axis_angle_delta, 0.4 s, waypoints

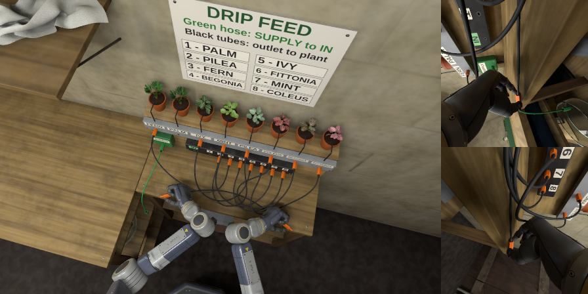R 563 -251 795, -11 -79 -60, 99 -13 -1, 9, tips 15 29 125, 15 64 125, 7 44 74, -10 40 66, -22 39 59. L 562 210 795, -11 79 -60, -99 -14 0, 10, tips 15 -29 125, 15 -64 125, 6 -44 74, -10 -40 66, -22 -39 60. Base. Camera 345 -47 1985, 36 9 -93, 25 -97 1

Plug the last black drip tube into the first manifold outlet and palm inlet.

right position: -1.1 0.1 -0.5; rotation: -0.24 -0.97 -0.02 26.3; gripper: 1.0; thumb: 0.0 0.0 0.0; index: 0.0 0.1 0.1; middle: 0.0 0.0 0.0; ring: 0.0 0.0 0.0; little: 0.0 0.0 0.1
left position: -1.1 -0.2 -0.4; rotation: 0.23 -0.97 0.02 26.4; gripper: 0.9; thumb: 0.0 0.0 0.0; index: 0.0 0.0 0.0; middle: 0.0 0.0 -0.1; ring: 0.0 0.0 0.0; little: 0.0 0.0 0.0
base: 0.0 0.0 0.0
